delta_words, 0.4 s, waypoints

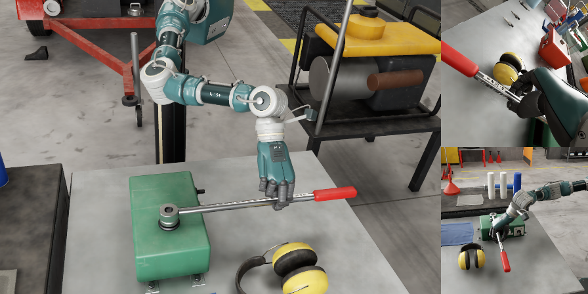R 171 633 684, -2 100 -1, 23 0 -97, 11, tips 15 39 124, 23 65 125, 7 66 125, -10 43 56, -22 42 51. Camera 1660, 4 59 81, 100 -7 0

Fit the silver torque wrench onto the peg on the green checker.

R right 1 up 3 near 3 tipaway 0 open 5t500497500i500504500m500502500r500499500l500500500
